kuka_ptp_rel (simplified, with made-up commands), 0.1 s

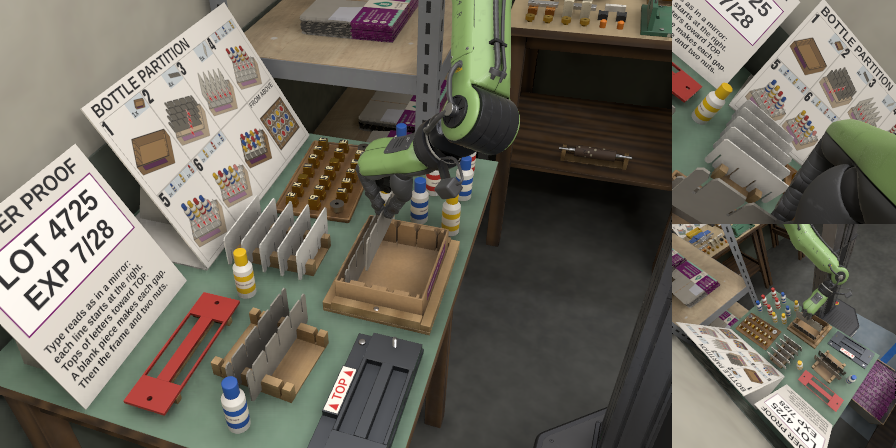R joints -49 50 108 -84 121, 109 -516 131, -19 -13 -97, -3 -99 14, 0, tips 15 38 124, 17 49 125, 7 45 63, -10 43 55. Torso joints 915. Base. Camera 794 -244 688, -70 -35 -62, -41 91 -5

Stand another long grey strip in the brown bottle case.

PTP_REL {A1 -0.06, A2 0.03, A3 0.03, A4 0.02, A5 0.06}
